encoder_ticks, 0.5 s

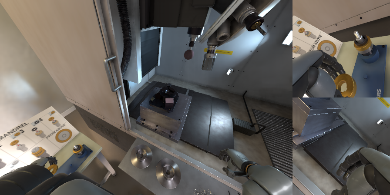R joints -23 60 -15 142 16 -63 49, 410 -276 239, 1 -1 -100, 100 0 1, 30, tips 17 23 124, 26 70 125, 6 70 124, -15 71 121. L joints -48 3 46 116 50 -52 -20, 94 598 120, 0 -1 -100, -80 -60 0, 47, tips 17 -14 124, 26 -78 125, 6 -78 125, -14 -42 56. Torso joints 790. Base. Head 20 40. Camera 130 29 795, 72 26 -64, 34 -94 0
1782,2730,1877,3658,2225,1331,2611,30,17,23,124,26,70,125,6,70,124,-15,71,121,1497,2084,2575,3368,2614,1461,1821,47,17,-14,124,26,-78,125,6,-78,125,-14,-42,56,790,0,0,2048,2277,2503

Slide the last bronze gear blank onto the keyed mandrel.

1781,2729,1876,3656,2224,1334,2610,30,17,24,124,26,71,125,6,70,125,-15,71,121,1540,2028,2519,3439,2284,1428,2210,33,18,-30,122,25,-69,124,6,-69,123,-13,-42,57,791,0,0,2048,2275,2503
